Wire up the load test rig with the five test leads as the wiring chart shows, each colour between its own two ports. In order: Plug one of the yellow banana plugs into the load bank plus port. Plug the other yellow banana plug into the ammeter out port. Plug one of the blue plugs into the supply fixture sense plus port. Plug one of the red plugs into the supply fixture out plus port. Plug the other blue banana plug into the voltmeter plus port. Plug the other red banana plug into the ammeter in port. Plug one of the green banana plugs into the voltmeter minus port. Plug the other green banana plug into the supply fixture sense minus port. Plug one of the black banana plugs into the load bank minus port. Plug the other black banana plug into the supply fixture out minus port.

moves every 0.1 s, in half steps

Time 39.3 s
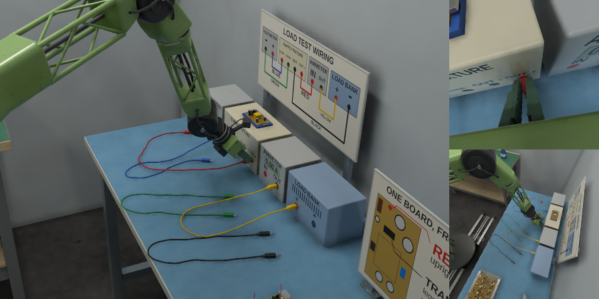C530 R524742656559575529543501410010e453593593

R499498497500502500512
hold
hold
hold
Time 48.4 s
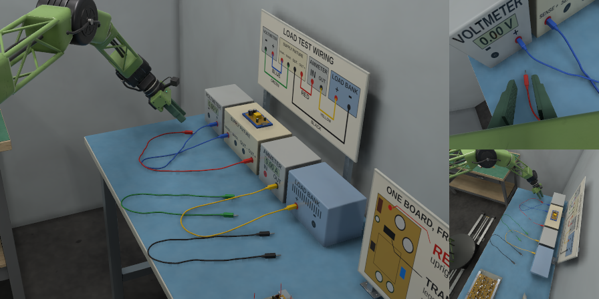C530 R469737715566575503504500400030e401620624

R472504500500514500500
R487502499500508500500
hold
hold
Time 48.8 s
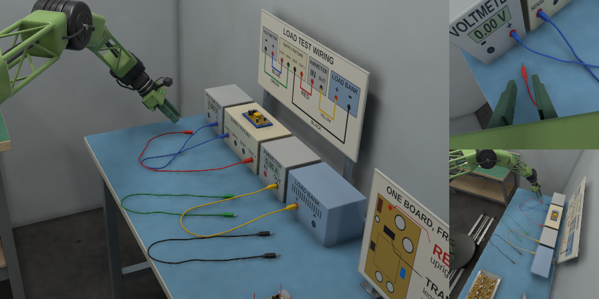C530 R465738715567575498497500400030e398623625

R500498500
hold
hold
R511512500500500500497
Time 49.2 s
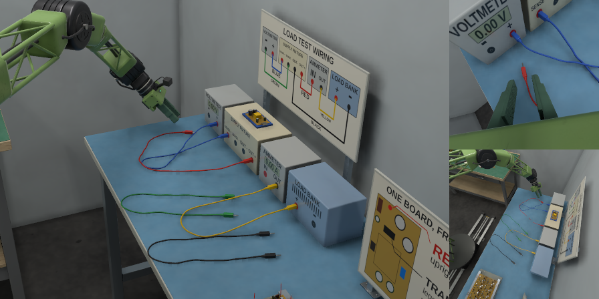C530 R465738715567575498497500400030e398623625

R523526500500500500492
R532538499
R534538500501502503500
R530534501
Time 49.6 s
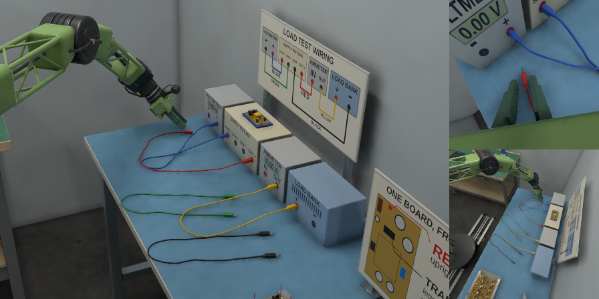C530 R472745715566575497496500400022e402632624

R522528500500500500500
R515522499
R513518501
R509512499
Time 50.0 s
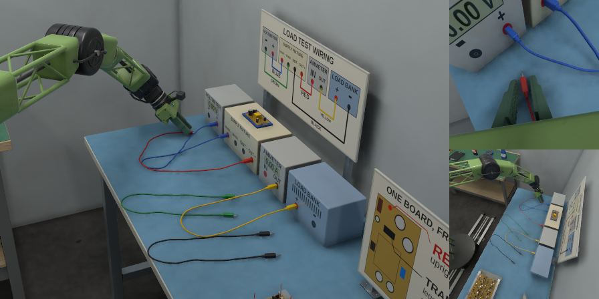C530 R475750715566575497496500400022e404640624

hold
hold
R499500502500500500478
hold
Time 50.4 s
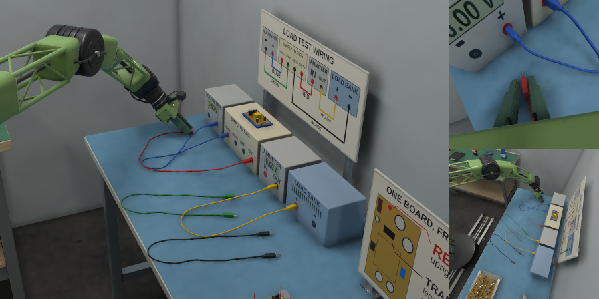C530 R476750715566575497496500400014e405640624

hold
hold
hold
hold
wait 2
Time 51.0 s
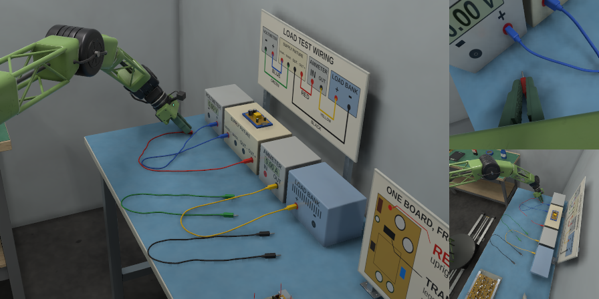C530 R475750715566575497496500400010e405640624

R498480499
R498456495
R509434478500498500500
R521432457500496500500
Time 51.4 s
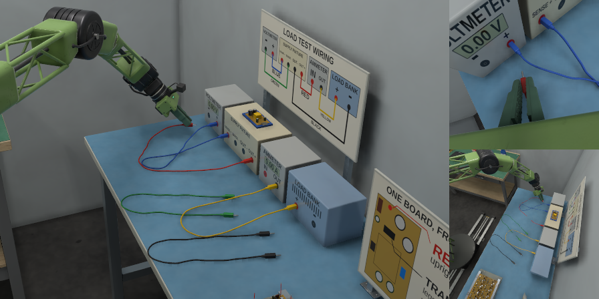C530 R477740712566575499498500400010e405629623

R536448433500492500500
R547470415499488502500
R552486408499484502500
R553486407500484500500
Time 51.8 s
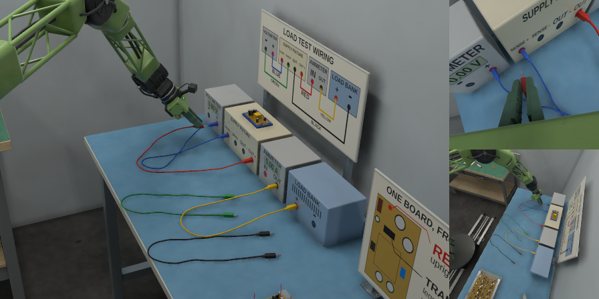C530 R487733693566575506508501400010e414604617

R552488408500484500500
R554492409497484501500
R552496408497484501500
R552498408500484500500
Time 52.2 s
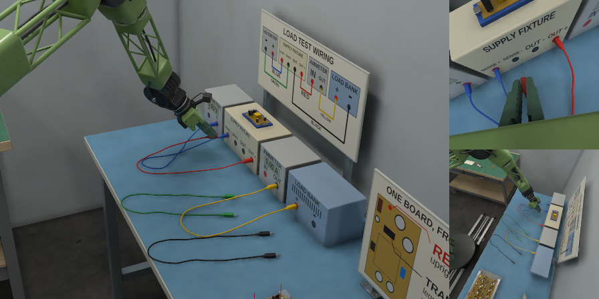C530 R498732673565575514521500402010e427589608

R553500407500484500500
R553504407499484502500
R552508408499484502500
R553510411500484500500
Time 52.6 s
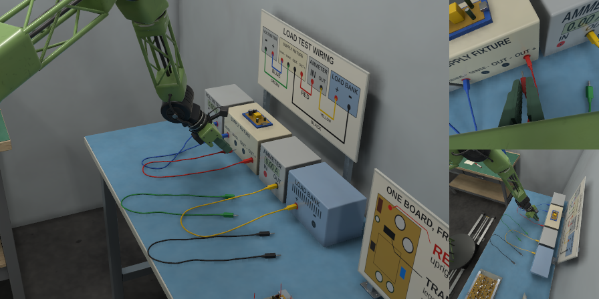C530 R510733652562575522533500406010e441582598

R553510411500484500500
R550512414500486500500
R546520430500490500500
R541528449500494500500
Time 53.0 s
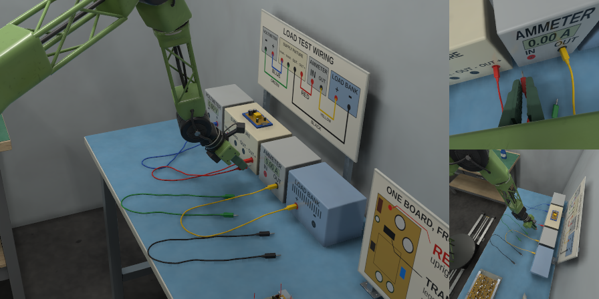C530 R520736637560575527541500409010e455580587

R533532470
R525530484
R515518495
R504506500
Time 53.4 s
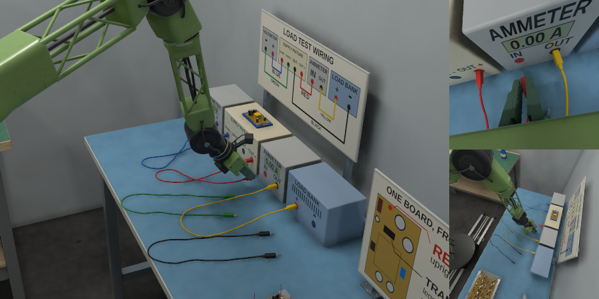C530 R525742632560575528542500409010e461586584

hold
hold
hold
R509500504501498498500
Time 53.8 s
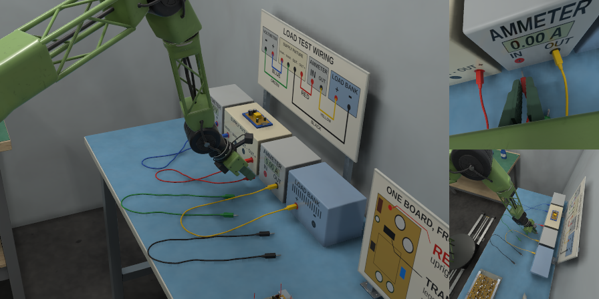C530 R525742632560575528542500409010e461586584

R520500510
R522500510
R520498510
R518500509501500498500
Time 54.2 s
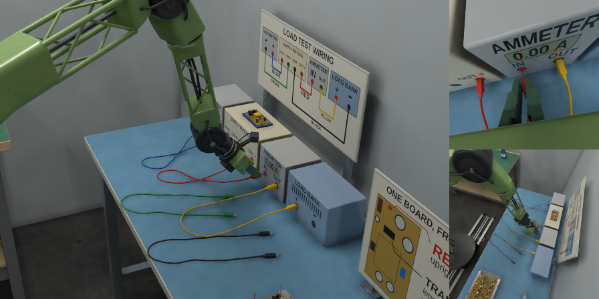C530 R529742634560575528543500410010e463587584

R520502510501500496500
R524500511501500496500
R529500513
R524500511499500502500
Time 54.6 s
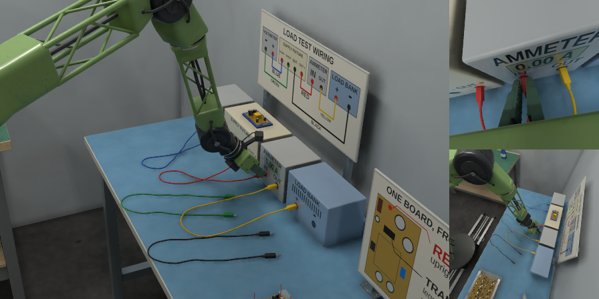C530 R533742636561574528543500409010e464589583

R514500508499500504500
R506498502
R498498499
hold
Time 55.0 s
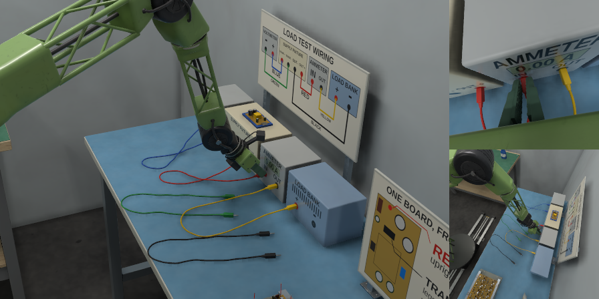C530 R533742636559575528543500410010e464589583

hold
R499498497500500500512
hold
hold
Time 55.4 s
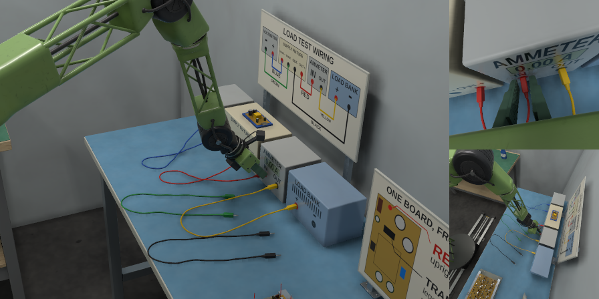C530 R533741636559575528543500410022e464588583

hold
R498500499
R494486498
R489470494
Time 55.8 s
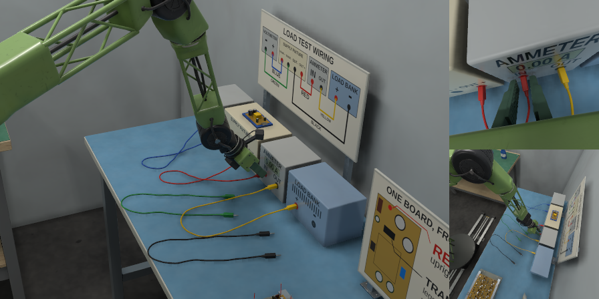C530 R533741636559575528543500410022e464587583

R472460485500506500500
R452460475500514500503
R437474468500522500500
R429490462500528500505
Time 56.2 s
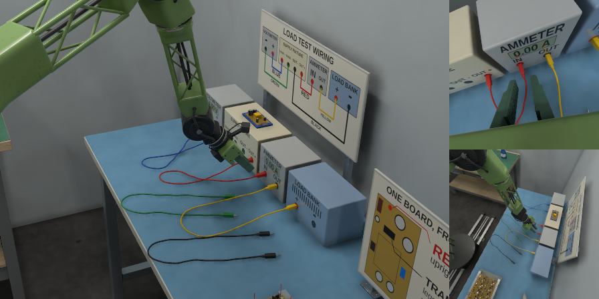C530 R521732630562575521531501405027e457577584

R426506459498532499500
R425512461498532499500
R429518462500530500500
R436520465500528500500
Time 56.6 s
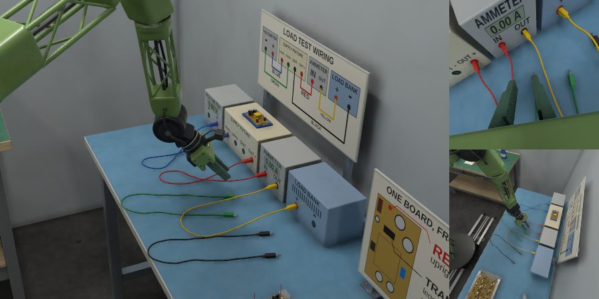C530 R505735621566575507509501400028e447576591

R451516473497522501500
R468512483497516501503
R485508490
hold
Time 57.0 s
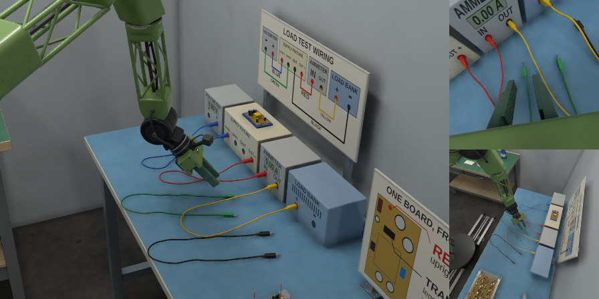C530 R500737618566575500500500400031e443577595

hold
hold
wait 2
R511512500500502500496
R523524500500504500491
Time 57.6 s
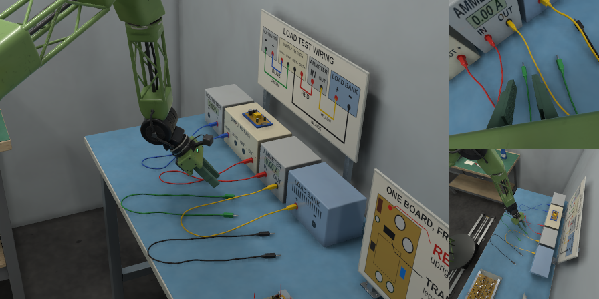C530 R500738618566575499499500400030e443579595

R532536499500506500500
R534538500501506498500
R530534501501504498500
R522528500
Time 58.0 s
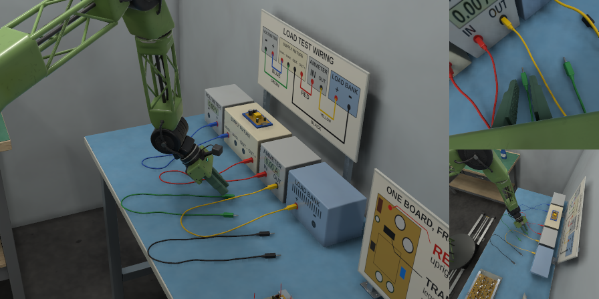C530 R507746618566575497495500400022e448587595

R517520500
R513518499
R506512500
hold
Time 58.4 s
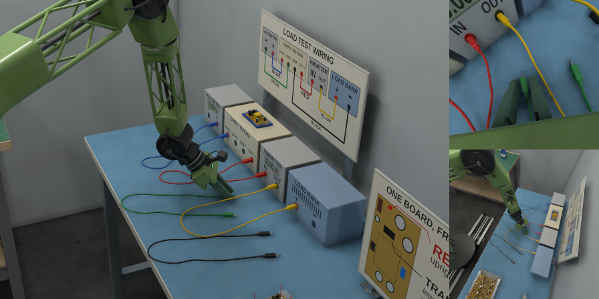C530 R510750618566575496495500400022e450591595

hold
R500500500502500501478
hold
hold
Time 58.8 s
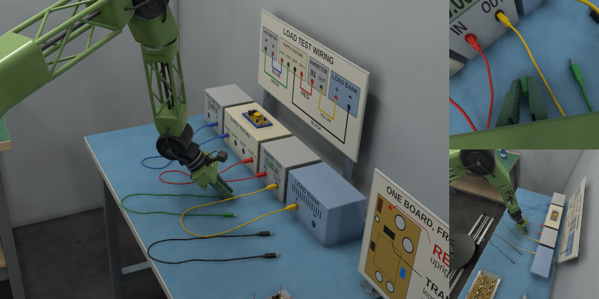C530 R510750618566575497495501400011e451591595

hold
hold
hold
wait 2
R500480500
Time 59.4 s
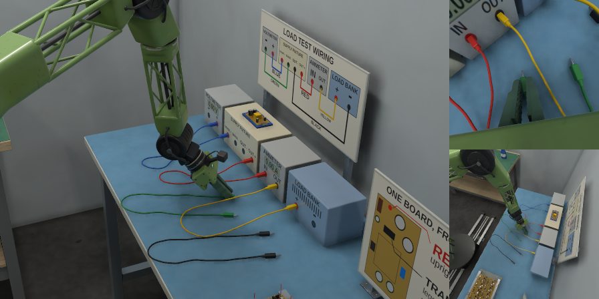C530 R510750618566575497495501400010e451591595

R496458505
R489438524
R482432547499498502500
R475448576499492502500
